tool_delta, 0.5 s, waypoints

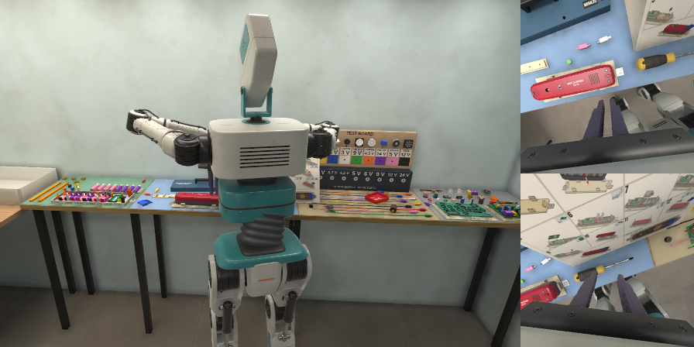R 34 582 1424, 1 100 0, 86 -1 -51, 46. L -194 612 1362, 0 100 0, 99 0 -12, 14. Base. Camera 712, 1 35 94, 100 -2 0

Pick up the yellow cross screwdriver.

R491485529501500590500 L500500500500500500500 B500500500
